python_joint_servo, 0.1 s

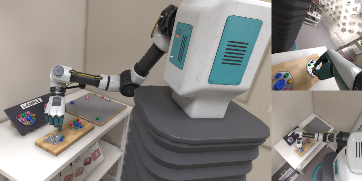R joints 12 26 87 63 -98 -86, 396 -295 68, 1 0 -100, 0 100 0, 1, tips 15 35 124, 16 56 125, 6 45 63, -10 43 56, -22 41 51. Torso joints 454. Base. Camera 316 467 591, -27 -88 -38, -96 23 15
arm.servo_j([0.211, 0.454, 1.512, 1.100, -1.707, -1.500])
arm.gripper.move(0.001)
arm.move_thumb(0.015, 0.035, 0.124)
arm.move_index(0.016, 0.056, 0.125)
arm.move_middle(0.006, 0.045, 0.063)
arm.move_ring(-0.010, 0.043, 0.056)
arm.move_little(-0.022, 0.041, 0.051)
torso.move(0.454)
base.move(0.000, 0.000, 0.000)

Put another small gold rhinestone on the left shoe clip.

arm.servo_j([0.273, 0.338, 1.480, 0.990, -1.822, -1.603])
arm.gripper.move(0.000)
arm.move_thumb(0.016, 0.046, 0.121)
arm.move_index(0.018, 0.045, 0.122)
arm.move_ring(-0.010, 0.043, 0.055)
arm.move_little(-0.021, 0.041, 0.051)
